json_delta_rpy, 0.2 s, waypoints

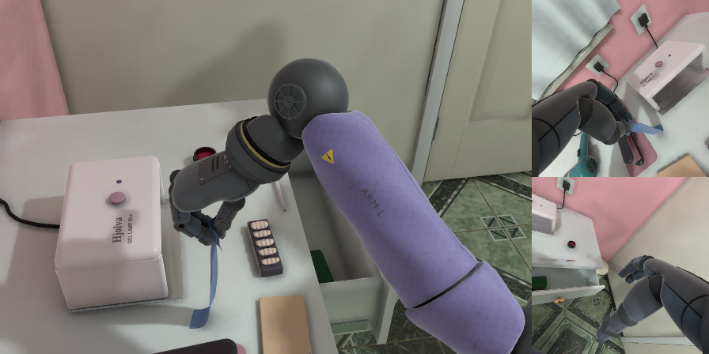R 412 12 1105, 0 0 -100, 100 0 0, 83, tips 17 -11 104, 26 92 107, 7 92 107. L 477 509 961, 2 0 -100, -77 -64 -2, 0, tips 17 -27 105, 26 -38 105, 7 -38 105. Camera 155 838 1423, 45 -61 -65, -81 -59 0

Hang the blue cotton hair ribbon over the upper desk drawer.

{"right": {"position": {"x": 0.4, "y": 0.5, "z": 17.8}, "rotation": {"roll": 0.0, "pitch": 0.0, "yaw": 0.1}}, "left": {"position": {"x": 0.3, "y": 0.4, "z": 17.3}, "thumb": {"thumb_x": 4.1, "thumb_y": -32.0, "thumb_z": -16.5}, "index": {"index_x": 0.0, "index_y": 20.4, "index_z": -15.1}, "middle": {"middle_x": 0.0, "middle_y": 10.5, "middle_z": -7.1}}}
